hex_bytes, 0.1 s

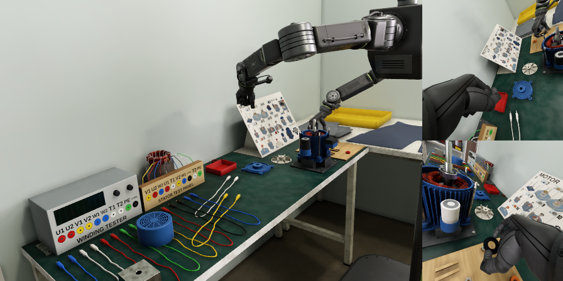R 499 524 1677, -1 96 -29, -100 -1 1, 17, tips 14 18 91, 14 58 92, 5 37 57, -8 35 51, -18 33 46. L 128 304 1347, 0 100 0, 8 0 -100, 0, tips 29 -54 86, 18 -35 54, 5 -34 53, -9 -32 50, -18 -31 46. Base. Camera 627, -2 29 96, 100 8 0

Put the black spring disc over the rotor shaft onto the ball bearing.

8E083F74B8208067B4F8C7FA80F7F580080080080080080080180B7EC7FC80C7F2800800800800800800FFF800800800800800800800800800800800800800800800800800800
